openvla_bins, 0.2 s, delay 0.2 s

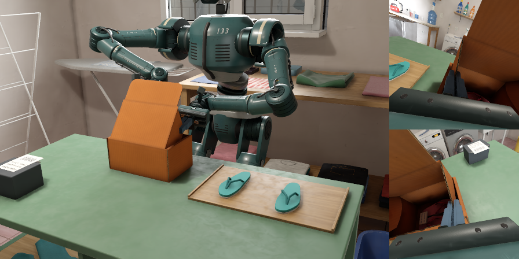R -212 -29 1415, -39 79 -48, -83 -9 54, 2. L -47 -2 1312, -40 46 -79, -92 -18 35, 2. Base. Camera 565, -3 -94 -33

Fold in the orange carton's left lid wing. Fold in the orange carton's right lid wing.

128 128 128 128 128 128 0 128 128 128 127 127 127 0 128 128 128
